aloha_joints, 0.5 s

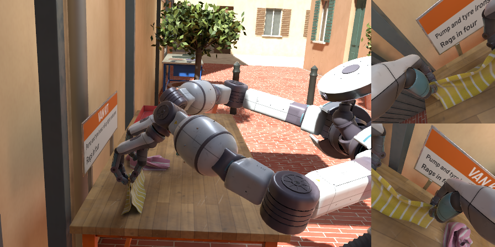R joints 139 33 -94 90 65 -71 61, 917 -74 962, 6 0 -100, 100 1 6, 0, tips 22 50 152, 30 69 154, 6 70 153. L joints 125 39 -73 91 57 -80 50, 917 156 968, 6 1 -100, -100 0 -6, 0, tips 22 -51 151, 30 -71 154, 6 -70 153. Torso joints 264. Base. Camera 758 1289 1459, -1 -97 -26, -100 0 4
[2.178, 0.683, -1.280, 1.591, 0.999, -1.389, 0.877, 0.00, 0.022, -0.051, 0.151, 0.030, -0.071, 0.154, 0.006, -0.070, 0.153, 2.422, 0.578, -1.648, 1.565, 1.138, -1.235, 1.069, 0.00, 0.022, 0.050, 0.152, 0.030, 0.069, 0.154, 0.006, 0.070, 0.153, 0.264, 0.000, 0.000, 0.000]

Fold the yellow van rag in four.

[2.239, 0.673, -1.255, 1.579, 1.032, -1.438, 0.851, 0.00, 0.023, -0.063, 0.147, 0.030, -0.061, 0.151, 0.006, -0.067, 0.152, 2.478, 0.584, -1.616, 1.560, 1.179, -1.281, 1.038, 0.00, 0.024, 0.062, 0.148, 0.029, 0.059, 0.150, 0.006, 0.067, 0.152, 0.265, 0.000, 0.000, 0.000]
